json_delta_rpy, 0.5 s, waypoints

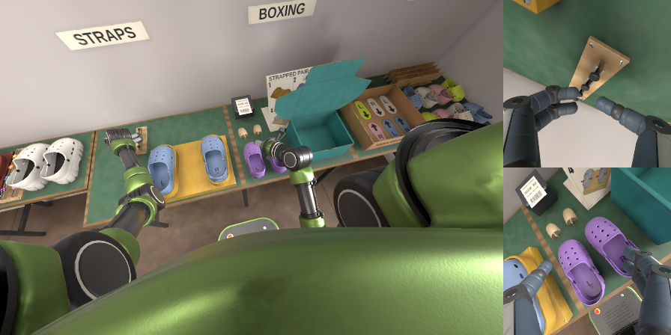R 447 -186 962, 54 -12 -84, -51 -84 -20, 105, tips 0 -62 145, 12 60 147, -12 60 147. L 724 478 838, 61 -3 -79, -28 93 -25, 22, tips 0 20 130, 12 -19 130, -12 -19 130. Base. Camera 90 -14 1620, 39 -10 -92, -25 -97 0

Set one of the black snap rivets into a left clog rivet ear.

{"right": {"thumb": {"thumb_x": 0.0, "thumb_y": 0.6, "thumb_z": -0.1}, "index": {"index_x": 0.0, "index_y": -0.1, "index_z": 0.0}, "middle": {"middle_x": 0.0, "middle_y": 0.3, "middle_z": -0.1}}, "left": {"position": {"x": -1.9, "y": -0.5, "z": -29.6}, "rotation": {"roll": 0.3, "pitch": -0.6, "yaw": 0.0}, "grip": 0.18, "thumb": {"thumb_x": 0.0, "thumb_y": 0.5, "thumb_z": 0.3}, "index": {"index_x": 0.0, "index_y": 0.1, "index_z": 0.1}, "middle": {"middle_x": 0.0, "middle_y": -0.3, "middle_z": 0.1}}, "base": {"forward": 0.0, "left": 0.1, "turn_left": 0.0}}
